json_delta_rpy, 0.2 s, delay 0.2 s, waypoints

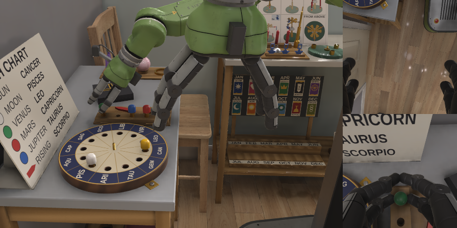R 647 -148 58, 58 -11 -81, -18 -98 0, 0, tips 18 -6 146, 18 7 146, -18 17 147, -18 -16 146. L 453 312 254, 5 -6 -100, -100 2 -6, 126, tips 18 74 147, 18 -74 147, -18 -74 147, -18 74 147. Camera 563 709 474, -12 -87 -47, -99 13 0

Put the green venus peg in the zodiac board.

{"right": {"position": {"x": -6.0, "y": 8.8, "z": 60.3}, "rotation": {"roll": -0.1, "pitch": -0.2, "yaw": 0.1}, "thumb": {"thumb_x": 0.0, "thumb_y": 2.0, "thumb_z": -0.9}, "index": {"index_x": 0.0, "index_y": -3.2, "index_z": -1.8}, "middle": {"middle_x": 0.0, "middle_y": -5.1, "middle_z": -1.6}, "ring": {"ring_x": 0.0, "ring_y": 5.1, "ring_z": -1.8}}, "left": {"position": {"x": 0.5, "y": 0.4, "z": -0.8}, "rotation": {"roll": 0.4, "pitch": -0.1, "yaw": -0.7}}}
